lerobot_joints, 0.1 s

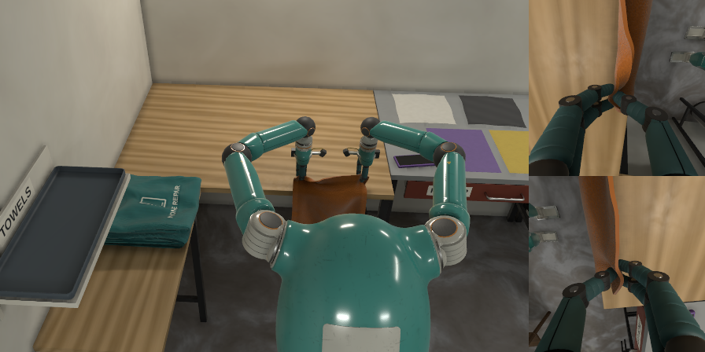R joints 118 44 -90 70 99 -78 50, 626 -101 852, 7 0 -100, 100 0 7, 0, tips 0 -7 146, 12 7 148, -12 5 147. L joints 112 48 -79 75 90 -83 52, 619 124 853, 9 0 -100, -100 0 -9, 0, tips 0 3 145, 12 -10 146, -12 -10 146. Torso joints 385. Base. Camera -885 194 2074, 77 3 -63, 5 -100 0
{"right_j1.pos": 118.0, "right_j2.pos": 44.3, "right_j3.pos": -89.5, "right_j4.pos": 69.6, "right_j5.pos": 99.0, "right_j6.pos": -78.0, "right_j7.pos": 49.9, "right_grip.pos": 0, "right_thumb_x.pos": 0.0, "right_thumb_y.pos": -6.7, "right_thumb_z.pos": 145.7, "right_index_x.pos": 11.5, "right_index_y.pos": 6.5, "right_index_z.pos": 147.5, "right_middle_x.pos": -11.5, "right_middle_y.pos": 5.5, "right_middle_z.pos": 147.3, "left_j1.pos": 111.6, "left_j2.pos": 48.2, "left_j3.pos": -78.7, "left_j4.pos": 75.0, "left_j5.pos": 90.4, "left_j6.pos": -83.4, "left_j7.pos": 51.7, "left_grip.pos": 0, "left_thumb_x.pos": 0.0, "left_thumb_y.pos": 2.8, "left_thumb_z.pos": 145.2, "left_index_x.pos": 11.5, "left_index_y.pos": -10.5, "left_index_z.pos": 146.4, "left_middle_x.pos": -11.5, "left_middle_y.pos": -9.7, "left_middle_z.pos": 145.8, "t1.pos": 385.5, "forward.pos": 0.0, "left.pos": 0.0, "turn_left.pos": 0.0}

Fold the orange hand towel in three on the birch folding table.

{"right_j1.pos": 118.0, "right_j2.pos": 43.7, "right_j3.pos": -89.6, "right_j4.pos": 68.6, "right_j5.pos": 99.2, "right_j6.pos": -78.4, "right_j7.pos": 49.4, "right_grip.pos": 0, "right_thumb_x.pos": 0.0, "right_thumb_y.pos": 19.7, "right_thumb_z.pos": 129.5, "right_index_x.pos": 11.5, "right_index_y.pos": -15.7, "right_index_z.pos": 135.5, "right_middle_x.pos": -11.5, "right_middle_y.pos": -16.3, "right_middle_z.pos": 135.2, "left_j1.pos": 111.6, "left_j2.pos": 47.6, "left_j3.pos": -78.8, "left_j4.pos": 73.9, "left_j5.pos": 90.8, "left_j6.pos": -83.8, "left_j7.pos": 51.1, "left_grip.pos": 0, "left_thumb_x.pos": 0.0, "left_thumb_y.pos": -22.1, "left_thumb_z.pos": 129.3, "left_index_x.pos": 11.5, "left_index_y.pos": 9.1, "left_index_z.pos": 137.0, "left_middle_x.pos": -11.5, "left_middle_y.pos": 8.1, "left_middle_z.pos": 136.9, "t1.pos": 385.4, "forward.pos": 35.3, "left.pos": 0.0, "turn_left.pos": 0.0}
